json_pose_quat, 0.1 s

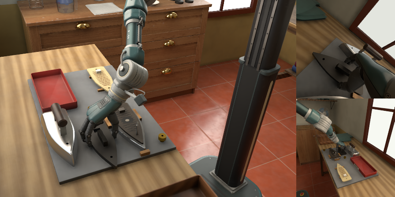R 604 -36 26, 2 3 -100, 98 -18 1, 65, tips 15 8 125, 24 88 125, 6 88 125, -10 43 56, -22 42 51. Base. Camera 946 622 669, -51 -66 -55, -81 59 5
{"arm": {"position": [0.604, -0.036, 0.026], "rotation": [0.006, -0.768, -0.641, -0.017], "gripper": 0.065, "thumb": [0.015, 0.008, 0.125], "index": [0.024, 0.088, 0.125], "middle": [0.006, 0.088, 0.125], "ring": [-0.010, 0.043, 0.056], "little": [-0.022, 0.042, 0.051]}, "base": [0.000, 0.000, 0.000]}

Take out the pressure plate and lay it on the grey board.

{"arm": {"position": [0.603, -0.036, 0.024], "rotation": [0.007, -0.768, -0.641, -0.016], "gripper": 0.051, "thumb": [0.016, 0.015, 0.124], "index": [0.023, 0.085, 0.125], "middle": [0.006, 0.085, 0.125], "little": [-0.021, 0.042, 0.051]}}
